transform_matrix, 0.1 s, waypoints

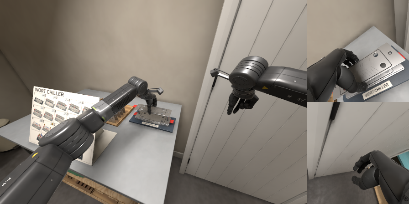R 589 -352 193, 0 0 -100, 56 -83 0, 14, tips 15 32 124, 24 61 126, 6 61 125, -10 40 66, -22 39 60. L 733 13 99, -3 -7 -100, -94 34 1, 65, tips 15 -7 125, 21 -88 126, 4 -87 125, -13 -87 122, -27 -82 111. Base. Head 1 18. Camera 211 -1 475, 85 1 -53, 1 -100 0
right matrix: 0.827 0.563 0.003 0.589 0.563 -0.827 0.005 -0.352 0.005 -0.003 -1.000 0.193; gripper: 0.014; thumb: 0.015 0.032 0.124; index: 0.024 0.061 0.126; middle: 0.006 0.061 0.125; ring: -0.010 0.040 0.066; little: -0.022 0.039 0.060
left matrix: -0.343 -0.939 -0.033 0.733 -0.936 0.345 -0.067 0.013 0.074 0.008 -0.997 0.099; gripper: 0.065; thumb: 0.015 -0.007 0.125; index: 0.021 -0.088 0.126; middle: 0.004 -0.087 0.125; ring: -0.013 -0.087 0.122; little: -0.027 -0.082 0.111
base: 0.000 0.000 0.000
head: 0.011 0.320

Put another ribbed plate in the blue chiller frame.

right matrix: 0.827 0.562 0.003 0.589 0.562 -0.827 0.010 -0.352 0.008 -0.006 -1.000 0.193; thumb: 0.016 0.032 0.124; little: -0.021 0.039 0.060
left matrix: -0.344 -0.939 -0.023 0.733 -0.936 0.344 -0.067 0.013 0.071 -0.002 -0.997 0.093; gripper: 0.051; thumb: 0.014 -0.026 0.123; index: 0.021 -0.078 0.126; middle: 0.004 -0.082 0.125; ring: -0.013 -0.085 0.122; little: -0.028 -0.085 0.109
base: 0.000 0.000 -0.001
